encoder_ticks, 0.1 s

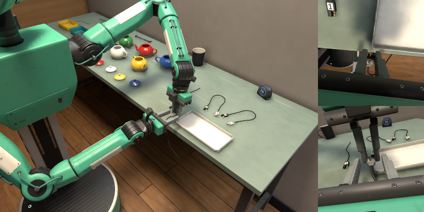R joints 41 -14 -77 79 -131 16 -12, 406 439 62, 8 99 -10, 100 -8 0, 45. L joints -11 110 -11 121 103 -59 -69, 409 463 63, -1 -11 -99, 100 -9 0, 16. Torso joints 609. Camera 956 -152 759, -57 53 -63, 68 73 0
2511,1884,1174,2943,555,2231,1915,45,1928,3300,1927,3428,3225,1375,1267,16,609

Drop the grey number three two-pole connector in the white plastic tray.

2512,1883,1173,2941,557,2230,1914,45,1928,3300,1927,3428,3226,1375,1267,0,609
